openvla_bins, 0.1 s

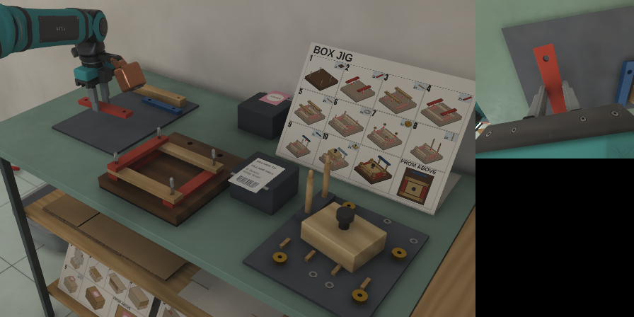R -383 -153 1455, 1 84 54, 51 -47 72, 29. Base. Camera 730, -1 -84 -54

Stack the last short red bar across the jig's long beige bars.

138 128 113 128 117 121 0 128 128 128
